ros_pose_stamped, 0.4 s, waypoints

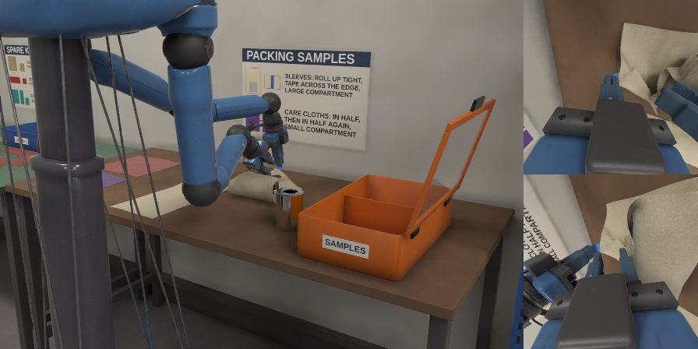R 605 -104 96, 79 0 -62, -62 0 -79, 32. L 701 -88 98, 28 0 -96, -96 0 -28, 2. Base. Camera -880 -1058 560, 80 53 -27, 55 -83 0
right_pose: {position: {x: 0.6055, y: -0.1038, z: 0.0957}, orientation: {x: -0.636, y: 0.636, z: -0.310, w: 0.308}}
right_gripper: {position: 0.0318}
left_pose: {position: {x: 0.7012, y: -0.0875, z: 0.0977}, orientation: {x: -0.700, y: 0.700, z: -0.100, w: 0.099}}
left_gripper: {position: 0.0016}
base: {forward: 0.0000, left: 0.0000, turn_left: 0.000}

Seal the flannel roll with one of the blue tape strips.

right_pose: {position: {x: 0.5915, y: -0.1033, z: 0.1146}, orientation: {x: -0.636, y: 0.636, z: -0.310, w: 0.309}}
left_pose: {position: {x: 0.7015, y: -0.0876, z: 0.0983}, orientation: {x: -0.700, y: 0.700, z: -0.100, w: 0.099}}
left_gripper: {position: 0.0003}
base: {forward: 0.0000, left: 0.0002, turn_left: 0.000}
